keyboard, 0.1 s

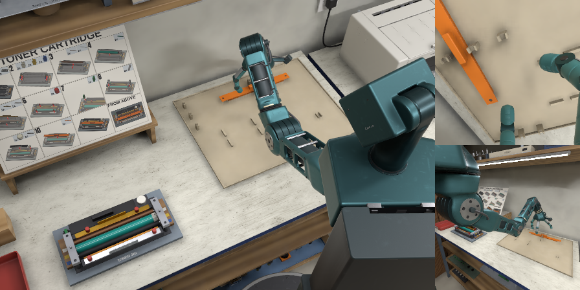R 152 1158 1090, 0 100 -1, -41 -1 -91, 125, tips 0 -115 132, 42 24 153, -42 24 153. Base. Camera 1252, 2 80 60, 100 -3 0

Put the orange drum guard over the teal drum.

> d6 f6 w17 e2 x1
